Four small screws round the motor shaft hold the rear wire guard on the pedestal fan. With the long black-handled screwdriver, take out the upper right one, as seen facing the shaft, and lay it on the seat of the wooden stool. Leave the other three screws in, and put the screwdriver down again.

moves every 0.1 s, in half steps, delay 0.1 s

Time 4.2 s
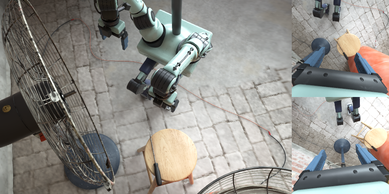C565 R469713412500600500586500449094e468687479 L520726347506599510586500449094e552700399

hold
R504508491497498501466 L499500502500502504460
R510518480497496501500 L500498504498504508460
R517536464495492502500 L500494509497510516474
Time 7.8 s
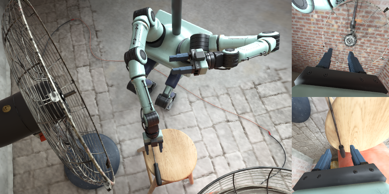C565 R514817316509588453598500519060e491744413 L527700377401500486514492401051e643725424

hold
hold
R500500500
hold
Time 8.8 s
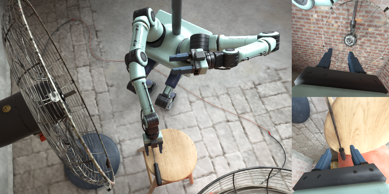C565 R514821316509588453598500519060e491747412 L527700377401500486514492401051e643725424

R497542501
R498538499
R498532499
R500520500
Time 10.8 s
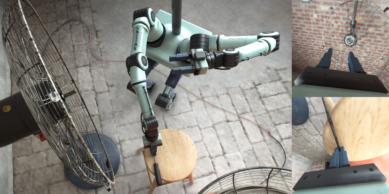C565 R514830316509588454598500519005e492752411 L527700377401500486514492401051e643725424

R498446504499498502500
R494426508496494503500
R489406517494486504500e460422523
R482392527491478505500
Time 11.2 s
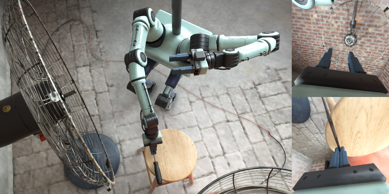C565 R513818317509588453598502522005e488742413 L527700377401500486514492401051e643725424

R475386537489470508500
R470388543487464509500
R468388547486460511500
R466390548486460511500
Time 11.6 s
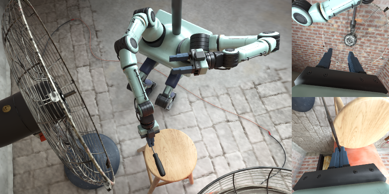C565 R508798324515584449591509541005e477726422 L527700377401500486514492401051e643725424

R468390549486460511500
R468390549484460510500
R467390551484460510500
R467390551486460511500
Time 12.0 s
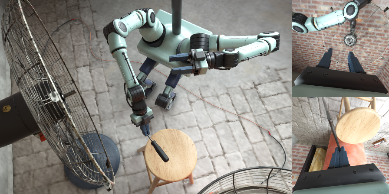C565 R502778333523581445577519561005e466715434 L527700377401500486514492401051e643725424

R468390551486460511500
R469388550487460509500
R468388549485460508500
R468388549485460508500
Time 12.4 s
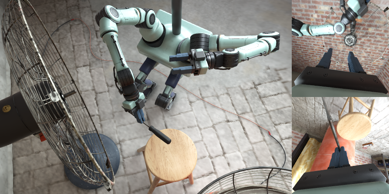C565 R497759342531578445559530575005e458708446 L527700377401500486514492401051e643725424

R467390551484460510500e472482553
R468390551484460510500
R467390551486460511500
R467388551487460509500
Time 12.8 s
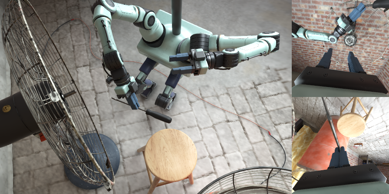C565 R491739351539575447536541584005e454705456 L527700377401500486514492401051e643725424

R467388551485460508500
R467388551485460508500
R466388552485460508500
R468390551487462509500
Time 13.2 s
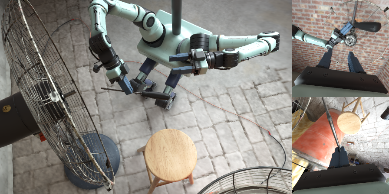C565 R485720360547573451512550586005e454702460 L527700377401500486514492401051e643725424

R468400547488464507500
R474414541488468506500
R479436530491476505500
R486456520494484504500
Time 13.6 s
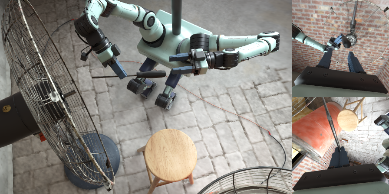C565 R480704368552573455492556582005e456703456 L527700377401500486514492401051e643725424

R493476510497492501500
hold
hold
hold
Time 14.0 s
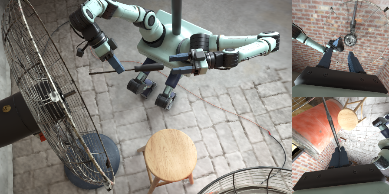C565 R479701369553573456489557581005e457703455 L527700377401500486514492401051e643725424

L489500499
L479502497
L459504493499502502500
L443504490
L432504489
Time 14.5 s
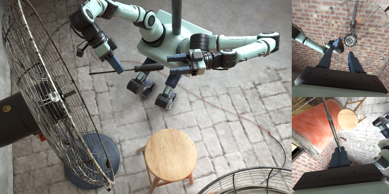C565 R479701369553572456489557581005e457703454 L522700376401500487513492401051e640723419

L430504488
L444504491
L461502492
L480500495
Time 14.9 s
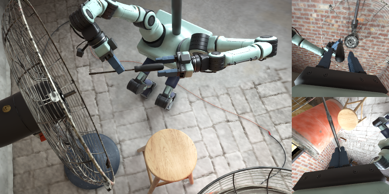C565 R479701369553572456489557581005e457703454 L511701374401499487513491401051e634719412

L492500498
hold
hold
L500500500499500502460
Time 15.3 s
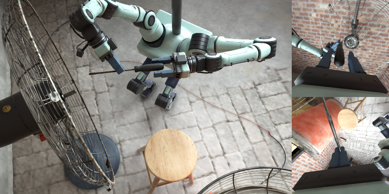C565 R479701369553572456489557581005e457703454 L509701373401499487513491401051e634719411

L500500500499500502460
L500500500500500500467
hold
hold
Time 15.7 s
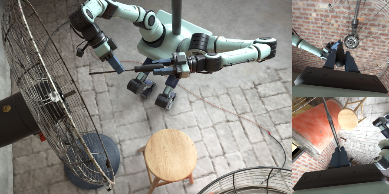C565 R479701369553572456489557581005e457703455 L509701374401499487513491401030e634719411

R499500502
hold
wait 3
L501500498500500500510
L500500500500500500508
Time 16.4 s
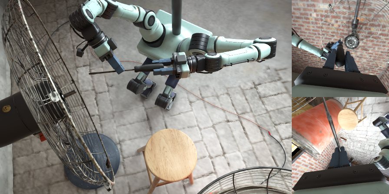C565 R479701369553572456490557581005e457703455 L509701374401499487513491401033e634719411

hold
hold
L500498500
L500496500
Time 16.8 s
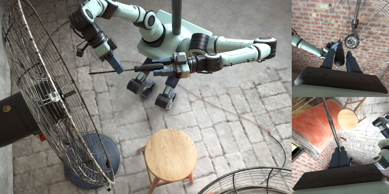C565 R479701369553572456489557581005e457703455 L509701374401499487513491401038e634719411

L500494500
hold
hold
hold
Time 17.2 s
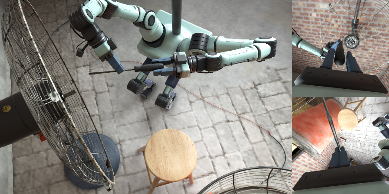C565 R479701369553572456489557581005e457703455 L509700374401499487513491401038e633719411

L500500500500500500462
L501500503
hold
hold
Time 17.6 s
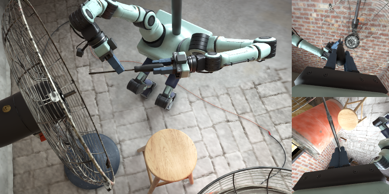C565 R479701369553572456489557581005e457703455 L509700374401499487513491401026e633719412

L500500500
hold
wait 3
R500500500500500500540
R500500500500500500540
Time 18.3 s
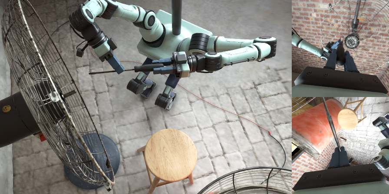C565 R479701369553572456489557581008e457703455 L509700374401499487513491401026e633719411

R500500500500500500527
hold
hold
hold
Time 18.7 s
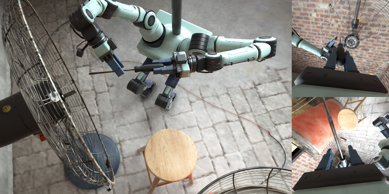C565 R479701369553572456489557581050e457703455 L509700374401499487513491401026e634719412

R496496503
R489486508
R480474513497502501500
R470464516495504502500
R460460514489510504500 L497498501497498501500
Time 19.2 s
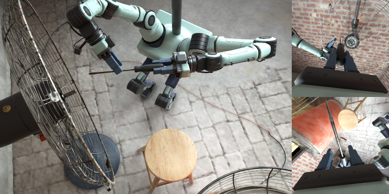C565 R476697371553572455490558581050e458702454 L509700374401499487513491401026e633719412

R453458506484514506500 L496496500496496500500
R447464494476522508500 L494494499493490497500
R448470484471526510500 L490488497487484494500
R451478478468530511500 L488484497481478493500
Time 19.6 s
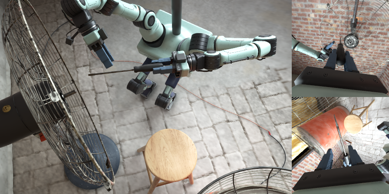C565 R467690371544567440496568573050e457699461 L508699373402500482518487402026e632715415

R451480476468530511500 L484478497476474490500
R450478476468530511500 L483476494474472490500
R450476476468530511500 L480474495472470489500
R450476476468532511500 L479474497472474489500
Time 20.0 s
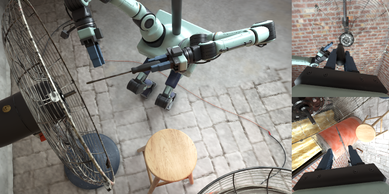C565 R458686367527556421503581558050e458694474 L505695373406503465532471410026e627703426

R451478476466532510500 L479474498470478488500
R450478476466530510500 L476470499467484486500
R447478477467532513500e575464523 L473468500465490485500
R444476477467532513500e560474514 L468466502463496484500
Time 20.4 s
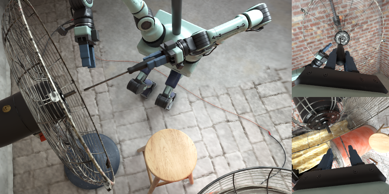C565 R450683362508539408507591540050e469687482 L501690372411503455538451422026e618694436

R445476480467532513500 L468464502462500482500
R449474482466532510500 L470462503462500482500
R448474484466532510500 L469462505462500482500
R452474484468530511500 L469462505462500482500
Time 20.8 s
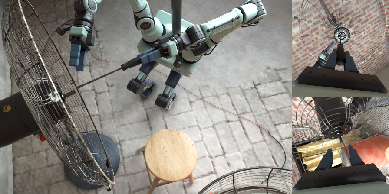C565 R440678359487520403507598519050e475684483 L495684373411503454532430436026e612690438

R458478486472526511500 L468464502464502483500
R466482488478520509500 L465470499469502485500
R475486492484516506500 L467476495475502488500
R485492495489510504500 L466482492481500493500
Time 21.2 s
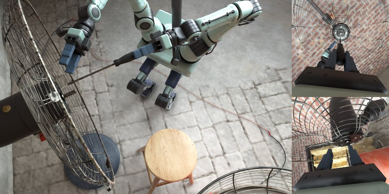C565 R434675356473504404503600504050e476684482 L489678373411503454523416451026e606687437

L469490490
L474496490
L482498491498500499500
L489500495
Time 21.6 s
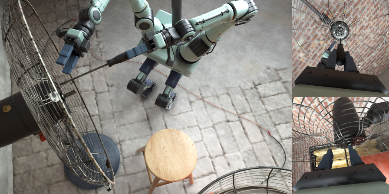C565 R433674356470502405502600501050e476684482 L484677371411502454522414455026e601685435

hold
hold
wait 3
L496496498
L493492497
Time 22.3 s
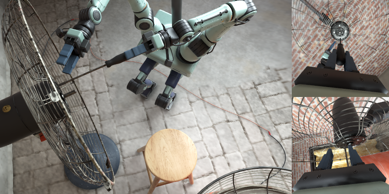C565 R433674356470502404502600501050e476684482 L484677371411502454521413455026e600685435

L493492497
L495496497
L496500498
L496504498
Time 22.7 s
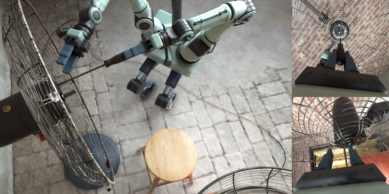C565 R433674356470502404502600501050e476684482 L483676370411503454521413455026e599685434

L496506498
L496508498
L496508498
L496508498
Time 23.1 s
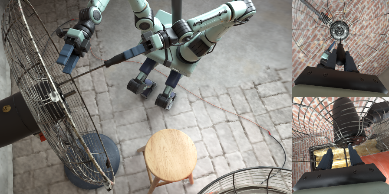C565 R433674356470502404502600501050e476684482 L483677370411502454522413455026e599685434

L496508498
L496508498
L495504497
L495500497
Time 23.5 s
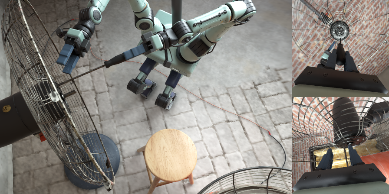C565 R433674356470502404502600501050e476684482 L483677370411501454522413456026e599685434

L493496497
L493496497
L493496497
hold
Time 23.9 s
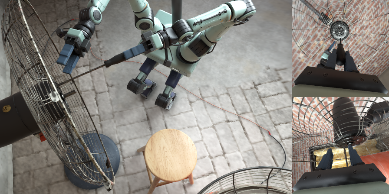C565 R433674356470502404502600501050e476684482 L483677370411503454521413455026e599685434

hold
hold
hold
L498502499
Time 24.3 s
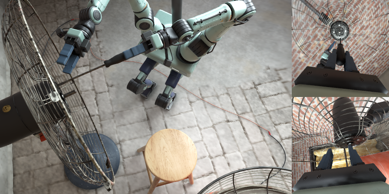C565 R433674356470502404502600501050e476684482 L483676370411503454521413455026e599685434

L504502502
hold
hold
L502498501
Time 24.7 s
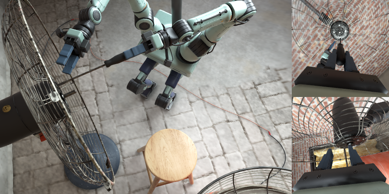C565 R433674356470502404502600501050e476684482 L483677371411502454521413455026e600685435

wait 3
L500500500
hold
hold
L498498499
hold
L496498498
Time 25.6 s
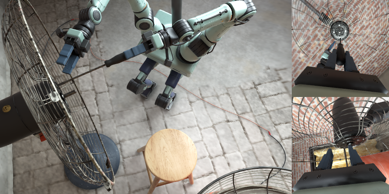C565 R433674356470502404502600501050e476684482 L483676370411502454521413455026e600685434

hold
L496502498
L498504499
L498506499
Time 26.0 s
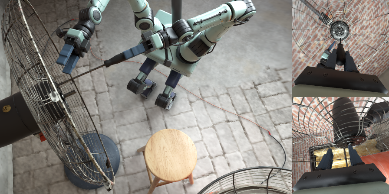C565 R433674356470502404502600501050e476684482 L483676370411502454521413455026e599685434

L498506499
L498508499
L498508499
L498508499
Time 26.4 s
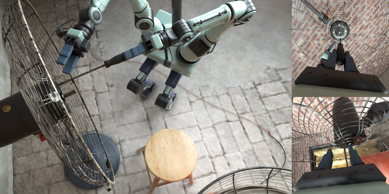C565 R433674356470502404502600501050e476684482 L483677370411502454522413455026e599685434

hold
L498502499
L498498499
L496494498
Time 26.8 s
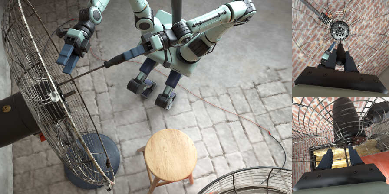C565 R433674356470502404502600501050e476684482 L483678370411501454522413456026e599685434

L496492498
hold
hold
hold
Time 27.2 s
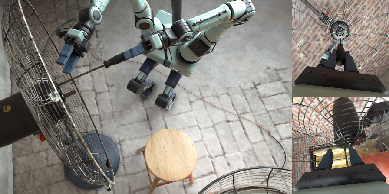C565 R433674356470502404502600501050e476684482 L482677370411503454521413455026e599685434

hold
hold
R507500503496498498495
R516502508493496497500 L496498498498500499500
R523504511490494497500 L496498498496500498500
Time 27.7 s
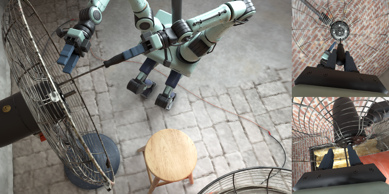C565 R434674357471500404503600499045e475684483 L482677370411503454521413455026e599685434

R524504510490494497500
R525506508490494497500 L497500496496500500500
R527506509488494497500 L497500496496500500500
R536508513487492496500 L496500498496500500500
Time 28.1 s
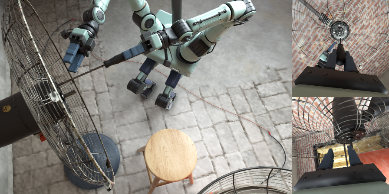C565 R439675359475495403504600493045e472685488 L482677370411503454520412457026e599685434

R552510521479488492500 L496498498496500498500
R569510527473484491500 L496498498496500498500
R582514533469480491500
R587514536467478491500 L496500498497500501500
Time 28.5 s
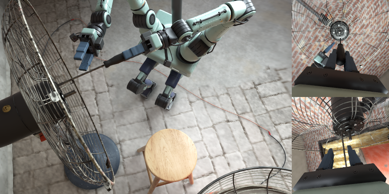C565 R450677363483481403510597479045e470686494 L482677370411503454519411459026e599685434

R591514537465478490500
R589514536466478488500
R584512529468480489500
R574508522471482491500
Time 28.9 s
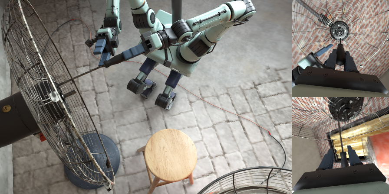C565 R465680370493462408521590462045e470686497 L482677370411502454519411459026e599685434

R560498505477486493500
R543490490482490496500
R525482472488494497500
R510478465
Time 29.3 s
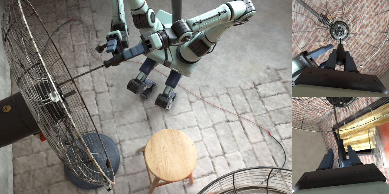C565 R474679369498451413527584453045e469686492 L482677370411502454519411459026e599685434

R500482467
R498488477
R498494486
hold
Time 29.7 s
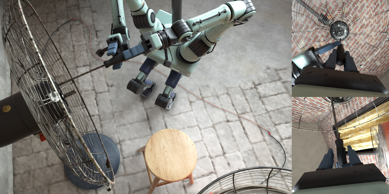C565 R475676365498451413528583452045e468687488 L482677370411502454519411459026e599685434

hold
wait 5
R497500501500500500460
R497500501500500500460
R498502499500500500464
